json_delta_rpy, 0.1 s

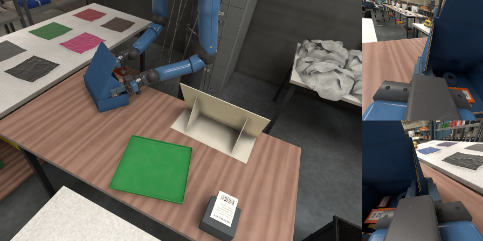R 499 -88 116, 98 6 -17, 6 -100 3, 28. L 496 145 117, 98 -3 -18, -4 -100 -3, 6. Base. Camera 760 1061 863, -45 -55 -70, -84 52 12

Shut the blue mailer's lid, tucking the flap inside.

{"right": {"position": {"x": -11.6, "y": -1.5, "z": 2.2}}, "left": {"grip": 0.00}}
